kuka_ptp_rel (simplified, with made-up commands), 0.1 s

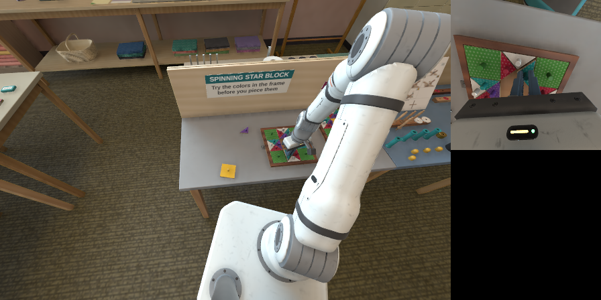R joints 3 35 125 0 20 -38, 484 -21 36, 0 0 -100, -58 82 0, 9. Torso joints 539. Base. Camera -9 168 736, 52 14 -84, 25 -97 0

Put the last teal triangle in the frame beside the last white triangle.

PTP_REL {A1 -0.01, A2 0.33, A3 0.04, A4 0.01, A5 -0.36, A6 0.00}
GRIP(0.0)
